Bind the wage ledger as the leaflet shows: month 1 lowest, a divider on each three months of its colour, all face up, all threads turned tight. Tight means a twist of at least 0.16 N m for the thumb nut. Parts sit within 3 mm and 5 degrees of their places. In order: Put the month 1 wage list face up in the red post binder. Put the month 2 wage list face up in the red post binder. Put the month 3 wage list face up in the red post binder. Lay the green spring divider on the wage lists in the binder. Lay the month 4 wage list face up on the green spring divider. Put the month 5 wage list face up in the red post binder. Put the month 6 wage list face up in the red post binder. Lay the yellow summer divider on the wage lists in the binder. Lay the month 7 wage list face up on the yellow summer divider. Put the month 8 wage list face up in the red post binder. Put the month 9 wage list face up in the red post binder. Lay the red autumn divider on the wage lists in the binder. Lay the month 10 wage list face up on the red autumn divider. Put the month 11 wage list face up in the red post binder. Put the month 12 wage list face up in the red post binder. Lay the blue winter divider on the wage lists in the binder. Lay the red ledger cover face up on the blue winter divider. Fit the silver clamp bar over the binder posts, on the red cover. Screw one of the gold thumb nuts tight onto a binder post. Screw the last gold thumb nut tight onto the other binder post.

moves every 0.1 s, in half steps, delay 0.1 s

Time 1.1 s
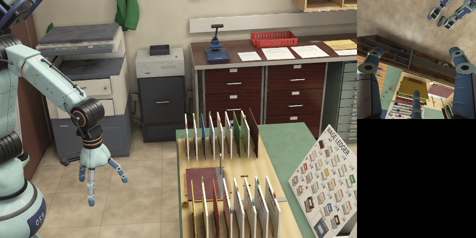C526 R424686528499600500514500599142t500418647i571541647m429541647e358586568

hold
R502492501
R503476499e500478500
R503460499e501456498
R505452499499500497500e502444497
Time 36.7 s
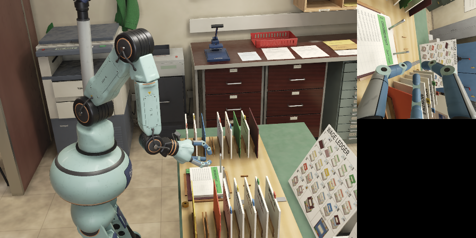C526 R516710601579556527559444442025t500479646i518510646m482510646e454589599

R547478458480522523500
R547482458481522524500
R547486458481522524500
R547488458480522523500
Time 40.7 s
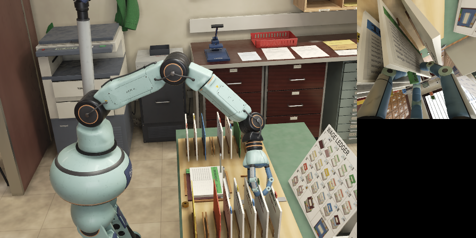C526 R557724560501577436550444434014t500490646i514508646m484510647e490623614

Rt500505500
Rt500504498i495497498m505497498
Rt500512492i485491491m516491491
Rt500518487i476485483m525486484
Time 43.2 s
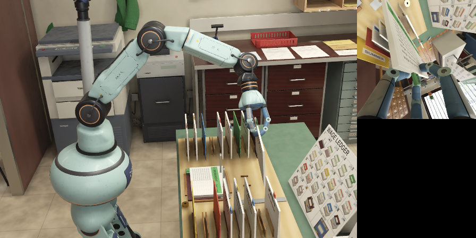C526 R556671578512583445548447430001t500495645i511508645m494503641e465591623

R492488507524490475500
R491496508523490472500
R486504508522490471500
R482512511521490468500
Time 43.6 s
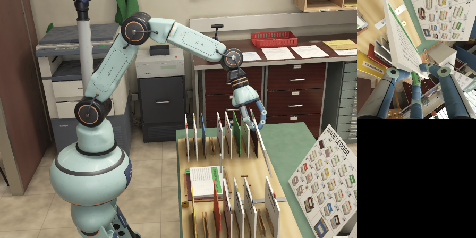C526 R555670581535586464543451424001t500495645i511508645m494503641e454583621

R482522515519492467500
R480530518516494468500
R476538521515496467500
R473544526511496465500
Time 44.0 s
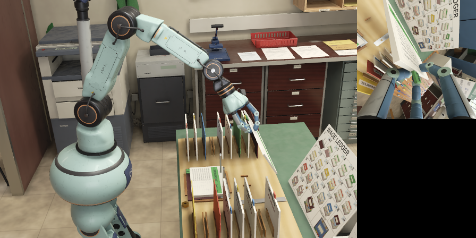C526 R552675585554580476536452420001t500495645i511508645m494503641e446579620

R469548529508498463500
R468552535506502462500
R468552546505504464500
R468552551502508464500
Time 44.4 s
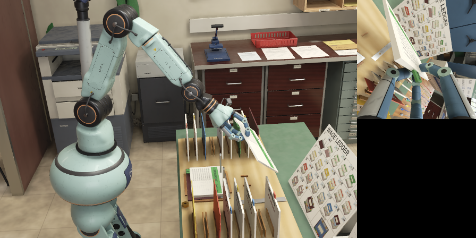C526 R545686591574564480522448417001t500495645i511508645m494503641e446579621

R466550559500514465500
R464546562496518467500
R461544567491520467500i477483481
R458542568489522471500
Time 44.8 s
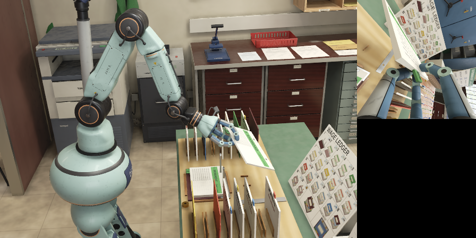C526 R538696604585544470499445417001t500495645i511508645m494503641e460587627

R454540571488524472500
R449540572487524471500
R441540570487522471500
R435542568487522471500
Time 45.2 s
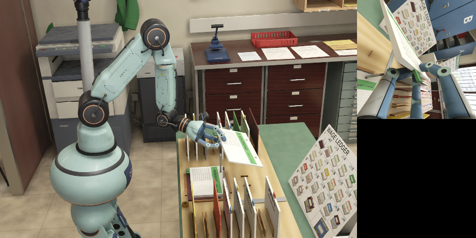C526 R527704618585523452474440424001t500495645i511508645m494503641e477605650

R428546564486522473500
R422550559486520473500
R424552546490514478500
R432554530493510484500
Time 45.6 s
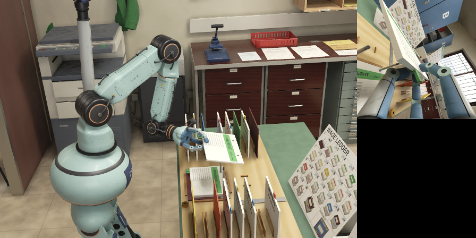C526 R510713630579502439453440436001t500495645i511508645m494503641e478629679

R448546514
R468536502
R487522499
hold
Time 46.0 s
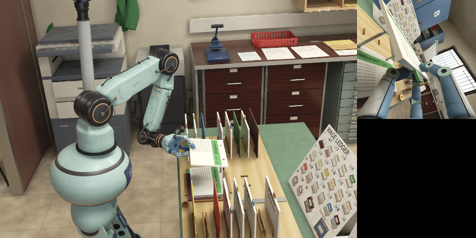C526 R500721632578497437448440439001t500495645i511508645m494503641e476642689

hold
R500500500
R500502500
R501514498499498495500
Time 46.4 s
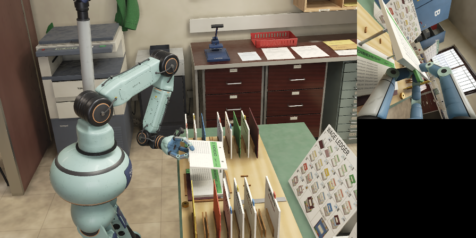C526 R500721632577497437448441439001t500495645i511508645m494503641e476642689

R501526498498498492500
R501532498498498492500
R501528498497498494500
R501522498
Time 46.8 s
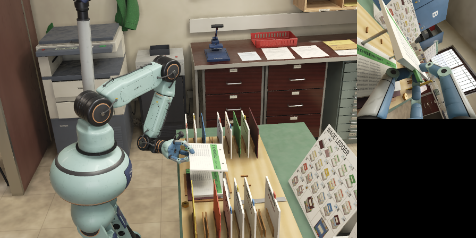C526 R501727632578492438446442439001t500495645i511508645m494503641e479652689

R501518498
R500516500
R500514500
R500508500
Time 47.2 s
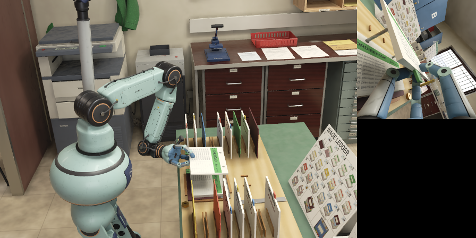C526 R501731632578491438445442439001t500495645i511508645m494503641e479656689

hold
hold
R500514500500500504500
R500528500499500509500
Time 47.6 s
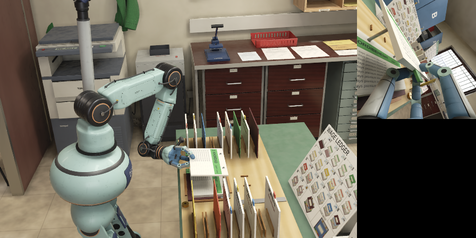C526 R501732632578492438446442439001t500495645i511508645m494503641e479657689

R500538500500500512500
R502540501501500514500i477482481
R502536501502500513500
R500528500501500510500t500514491i482486487m513493491
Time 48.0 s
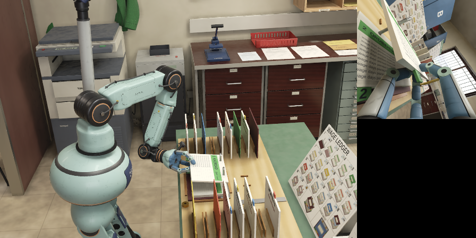C526 R501740632579499438451437439001t500495645i511508645m494503641e479661689

R500514500t500505497i493495496m505498497
Rt500499500i501501500m499501500
Rt500497500i502502500m497502500
Rm500499500
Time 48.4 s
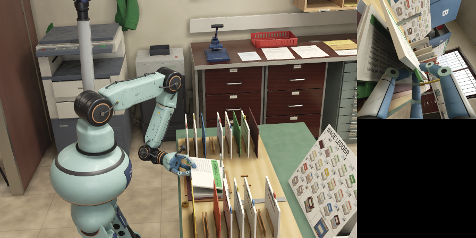C526 R501743632579502438453436439004t500494645i513508646m493504642e479661689

Rm502499499
Rm503498500
hold
hold
R487500499t500499499i502500499m500500499
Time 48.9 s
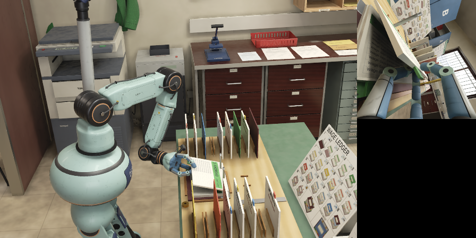C526 R501743632579502438453436439006t500491645i514510646m493503642e479661689

R475500499m499501499
R468502500t500498500i502501500m499501500
R463504499t500492501i502501501m495504502
R461506500t500489501m493505503
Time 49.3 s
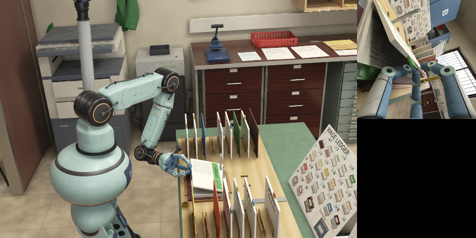C526 R494743632579502438453436439010t500488645i516510645m492504642e475664694

R458500501t500489501m492505504
R463472499i501500501m494504503
R478438501502500501500t500498501i501500501m496503503
R509418512509498508500t500502500i501500501
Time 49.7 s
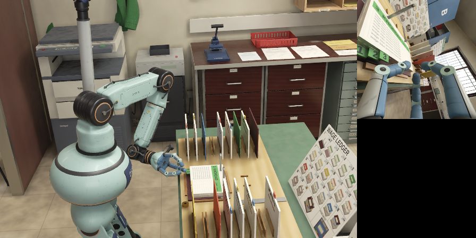C526 R487737632579502439454436438025t500477646i517511646m484509646e469660700

R537414524517496515500m498501501
R556426530522494518500
R567442537526492520500
R570460539526488522500
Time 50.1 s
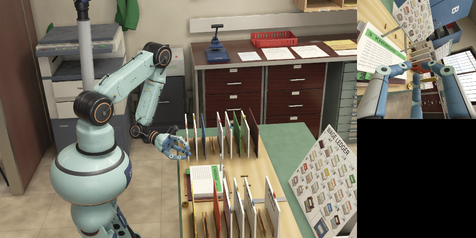C526 R498722639580522444465442427025t500479646i517511647m482510647e468625689

R570468539525486524500
R566474534525484524500
R563476532526482522500
R559476530525482521500
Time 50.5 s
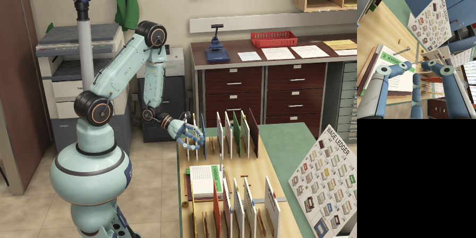C526 R512717647579546459483452414025t500480646i517511647m482510647e464601670

R556476530524480523500
R553478528524480523500
R551478527524480523500
R550478529524480523500
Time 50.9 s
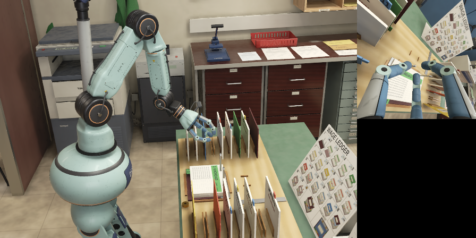C526 R524713654574564480503467406025t500480646i517511647m482510647e458589654

R549478531524480523500
R546480532523480525500
R544480535523480525500
R545482538523480525500
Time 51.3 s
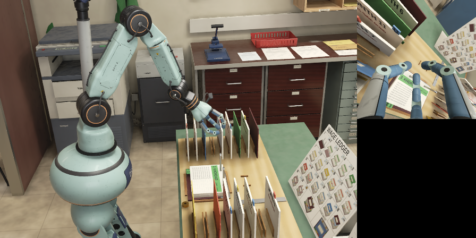C526 R533709662563578502521485403025t500480646i517511647m482510647e454584645

R544484540522480526500
R541484540521480528500
R541484540520480525500
R542484543520482525500
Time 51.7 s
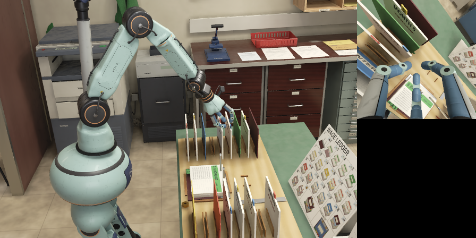C526 R542705671545587521536504407025t500480646i517511647m482510647e458586642

R541486545522480526500
R540488542519480527500
R539492541519480527500
R534500541519480527500
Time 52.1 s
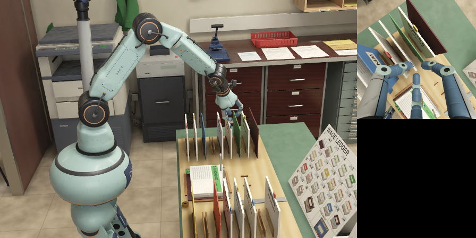C526 R550703680522590538546525415025t500480646i517511647m482510647e468594642

R532508540517480526500
R528528535515482525500
R522548526512486519500
R513552514507494508500
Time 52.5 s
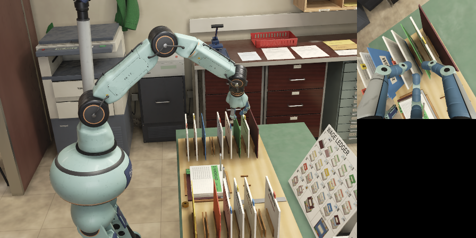C526 R555708688501587549551542425025t500480646i517511647m482510647e481609643

R502542504
R498524499
hold
hold
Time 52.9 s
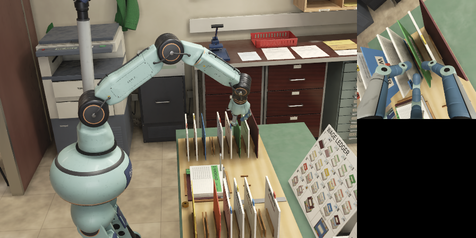C526 R555714688500587550551543425025t500480646i517511647m482510647e484613643

hold
R499514502
R500528500t500503500i497498500m503498500
R500536500t500505498i493495497m508496497
R500534500t500503500i498498500m503499500
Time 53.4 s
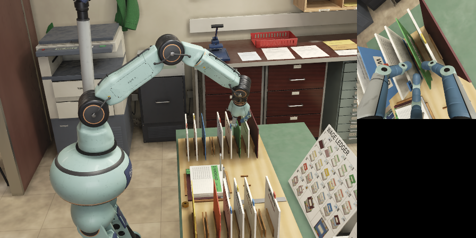C526 R555718688500587550551543425022t500481646i516510647m483509647e485615644

R500530500t500506498i491495496m509495496
R500526500t500500501i502501501m498501501
R500514500t500504498i493496497m506496497
R500504500t500497502i504502502m496502502
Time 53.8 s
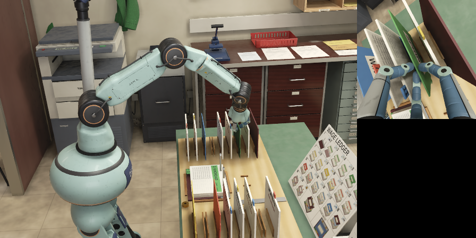C526 R555724689500587550551543425011t500485645i511506645m489506645e487618644

hold
Rt500501502i504502502
Rt500504500
Rt500506500
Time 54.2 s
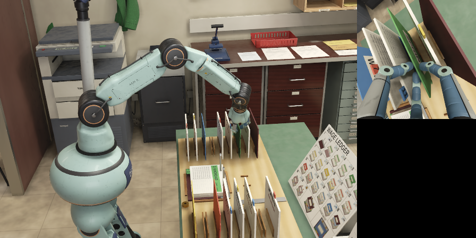C526 R555724689500587550551543425015t500485647i514508646m486508646e487618644

Rt500505500
Rt500505500
Rt500505500
Rt500505500
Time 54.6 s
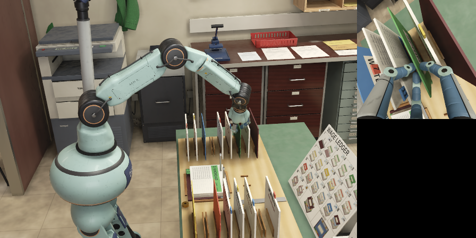C526 R555724689500587550551543425011t500491647i514508646m486508646e487618644

Rt500503498i496498498m504498498
Rt500509494i486492493m514492493
Rt500502500i496498500m504498500
Rt500497501i502501501
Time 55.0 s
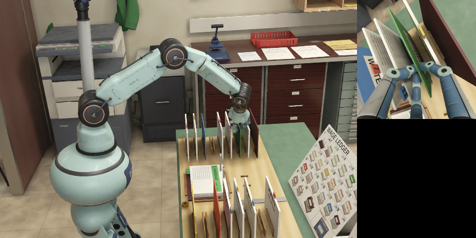C526 R555724689500587550551543425002t500496645i511507645m492505644e487618644

Rm500500502
Rm503498501
hold
Rm504498500
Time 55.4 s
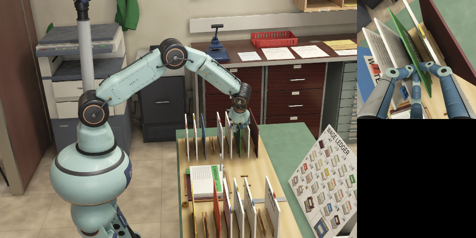C526 R555724689500587550551543425006t500492646i513508646m491505647e487618644

Ri499499500m504498499
Rt500509495i488493494m512493492
Rt500504500i496498500m504498499
Rt500502500i499499500m502499499
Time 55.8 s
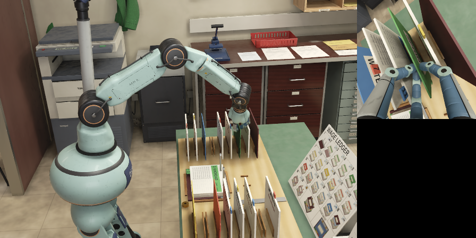C526 R555724689500587550551543425001t500493646i511506646m494504646e487618644

Rt500509495i489494493m513492491
Rt500517488i478487484m524486481
Rt500521485i474485479m528483476
hold
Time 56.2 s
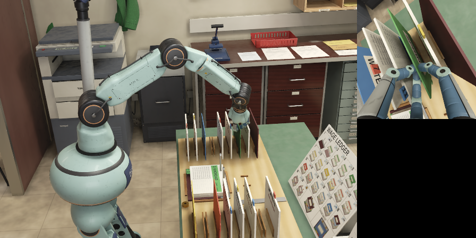C526 R555724689500587550551543425000t500495645i509506645m495504646e487618644

hold
hold
hold
hold
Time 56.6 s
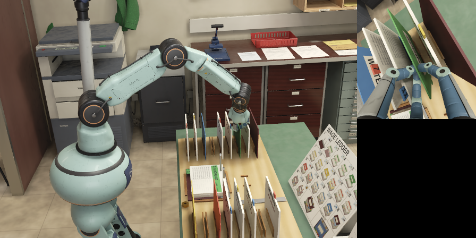C526 R555724689500587550551543425000t500495645i509506645m495504646e487618644

hold
hold
hold
R500480500
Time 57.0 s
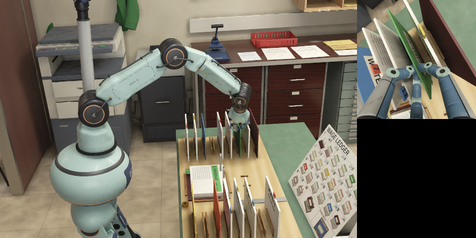C526 R555724689500587550551543425000t500495645i509506645m495504646e487618644

R501456498
R500432496
R500416488
R501406475
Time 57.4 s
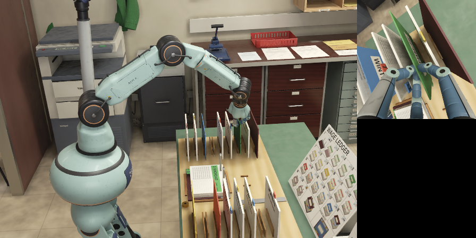C526 R555713688500587550551543425000t500495645i509506645m495504646e483611643

R501404463
R499404458
R500402456
R500402456i476486481
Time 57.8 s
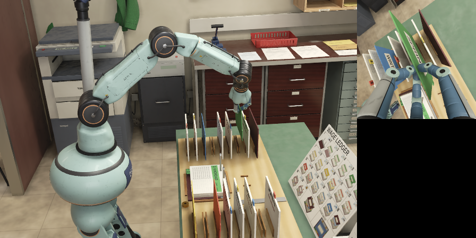C526 R556692680500587550551543425000t500495645i509506645m495504646e476601638

R499406458498500499500
R498422464492504491500
R497440470484508479500
R493460480478508474500
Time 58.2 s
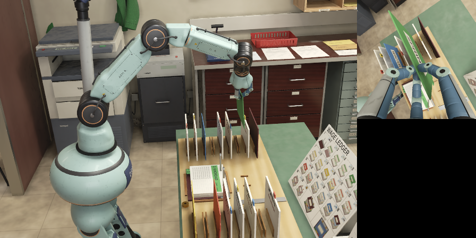C526 R556674671506589546551537422000t500495645i509506645m495504646e467592635

R493476484478508471500
R492488486480510470500
R492494486480510470500
R489500482481508468500
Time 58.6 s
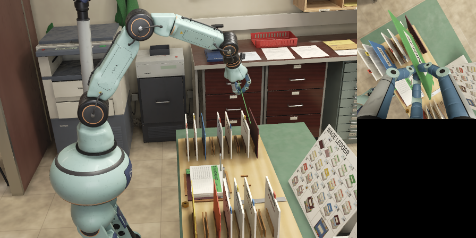C526 R555670667529591531551513415000t500495645i509505645m495504646e454583636

R489506482484508468500
R487512479485506466500
R485520478488504465500
R483528474490504466500
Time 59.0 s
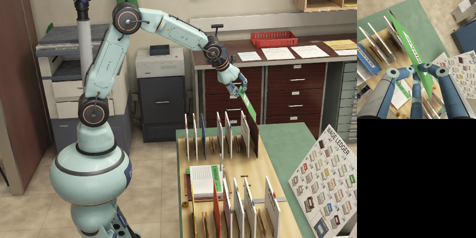C526 R553672662552584519547491412000t500495645i509505645m495504646e444578636

R481534468491504464500
R479540465492502463500
R475546460492498463500
R472550453493496464500
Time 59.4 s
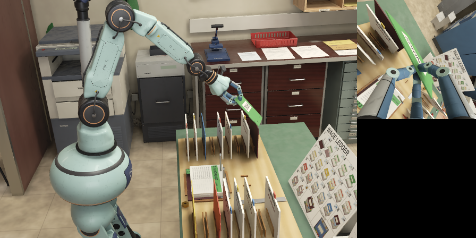C526 R549679656572568513541473413000t500495645i509505645m495504646e442577635

R470552448496494463500
R466552443498488464500
R462554438500484465500
R458552434502482469500
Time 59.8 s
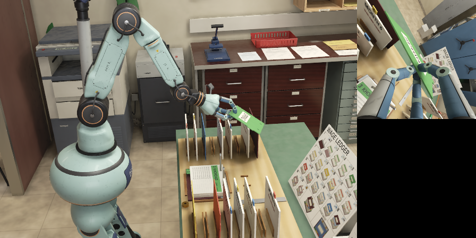C526 R542690644586547518539461417000t500495645i509505645m495504646e454583630

R452552431504480470500
R446552429506478469500
R441552431508478470500
R433554436508478470500
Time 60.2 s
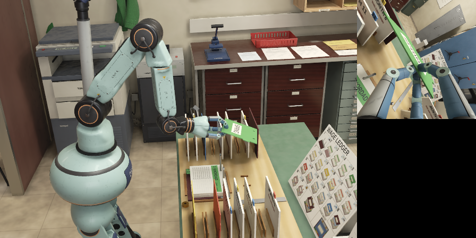C526 R531701630590527533542455421000t500495645i509505645m495504646e472600609

R427554439508480470500
R424556444509482473500
R422560452507484476500
R427560467505488480500
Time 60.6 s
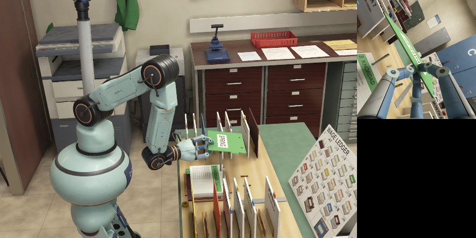C526 R515711619588506547544452424000t500495645i509505645m495504646e476626579

R434558478504492486500
R451548488
R468534495
R484518500
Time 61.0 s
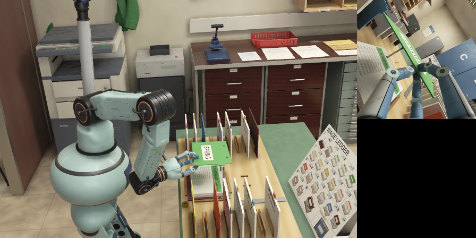C526 R502722615586498551543451424000t500495645i509505645m495504646e471642565

hold
hold
hold
hold
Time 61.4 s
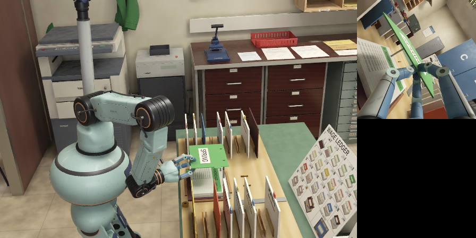C526 R501723615586498551543450425000t500495645i509505645m495504646e471643564

R499510502505500503500
R498520503509500508500
R499526502511500509500
R499524502509500508500
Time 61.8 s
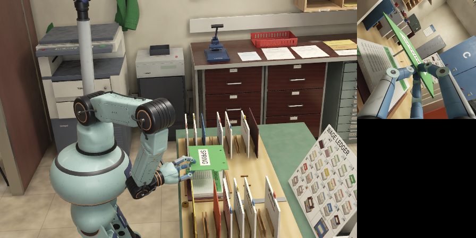C526 R501727615586499551545457422000t500495645i509505645m495504646e471646564

R499520502
R499518502
R500518500
R500516500
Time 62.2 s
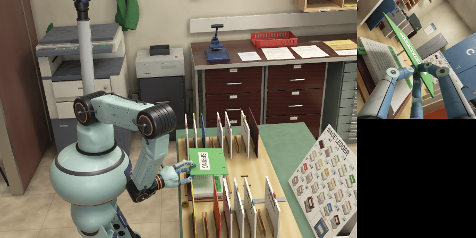C526 R501731615586500551546459421000t500495645i509505645m495504646e472651563

R500510500
hold
hold
hold
R503512499501502505500
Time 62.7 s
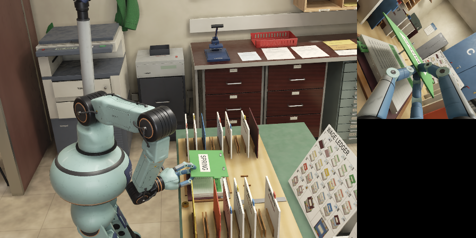C526 R501732615586500551546459421000t500495645i509505645m495504646e472652563

R503526499501500510500
R502536501501500514500
R503540499500500516500
R503534499499500513500
